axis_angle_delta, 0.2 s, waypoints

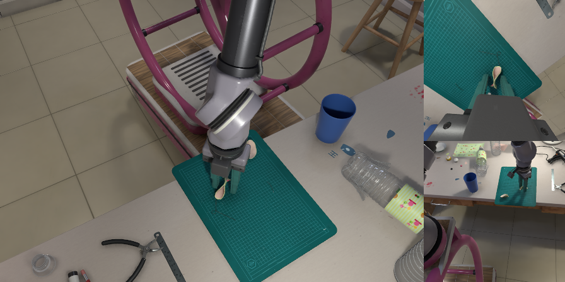R 664 -444 765, 0 0 -100, -82 -57 0, 28. Camera 972 -698 1464, -48 34 -81, 58 81 0

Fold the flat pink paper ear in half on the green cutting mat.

position: 0.1 0.1 0.8; rotation: -0.96 -0.24 0.14 0.1
